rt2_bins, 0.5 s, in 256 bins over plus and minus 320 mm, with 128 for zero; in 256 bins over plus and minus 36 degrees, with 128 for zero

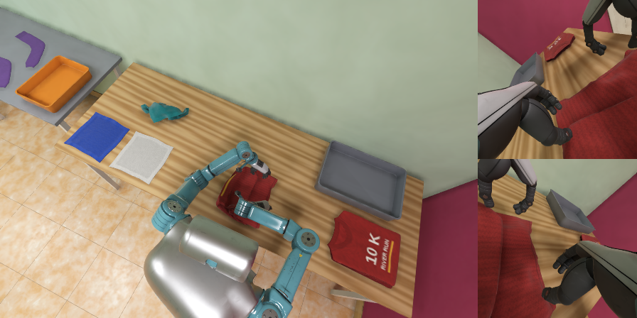R 410 21 103, 0 0 -100, 85 -53 0, 42, tips 16 18 124, 21 75 125, 4 75 126. L 557 149 103, 0 0 -100, -47 88 0, 41, tips 15 -19 124, 21 -75 125, 4 -75 125. Base. Camera 57 -37 1296, 37 24 -90, 68 -73 8

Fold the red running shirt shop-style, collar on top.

0 128 124 131 128 128 180 142 128 128 128 128 128 128 128 128 128 131 121 130 128 128 124 144 128 128 128 128 128 128 128 128 128 128 128 128
